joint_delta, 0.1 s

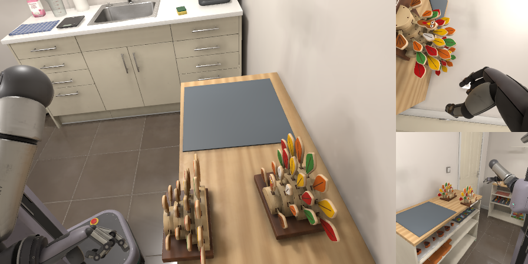R joints 133 39 -89 106 -57 102 -2, 225 -623 236, 48 -65 -59, 88 35 33, 28, tips 12 11 104, 12 67 105, 6 37 62, -9 34 55. Torso joints 827. Base. Camera 298 -898 712, 32 67 -67, 85 -51 -11

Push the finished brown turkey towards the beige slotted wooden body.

R498495509510496497505494t500507500i500493500m500500500r500500500 B500500500
